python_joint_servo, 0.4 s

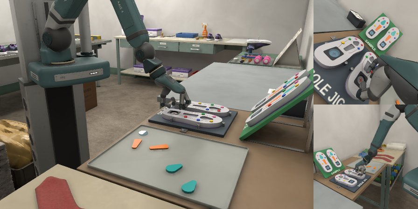R joints -29 32 123 -12 0, 500 258 43, 0 0 -100, 88 48 0, 18, tips 17 24 106, 17 70 107, 6 43 73. Torso joints 624. Camera 1171 -352 388, -74 58 -34, 62 79 0
arm.servo_j([-0.501, 0.558, 2.143, -0.206, -0.001])
arm.gripper.move(0.018)
arm.move_thumb(0.017, 0.024, 0.106)
arm.move_index(0.017, 0.070, 0.107)
arm.move_middle(0.006, 0.043, 0.073)
torso.move(0.624)

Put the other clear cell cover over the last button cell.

arm.servo_j([-0.390, 0.532, 2.191, -0.212, -0.002])
arm.gripper.move(0.023)
arm.move_thumb(0.017, 0.020, 0.106)
arm.move_index(0.017, 0.074, 0.107)
arm.move_middle(0.006, 0.044, 0.074)
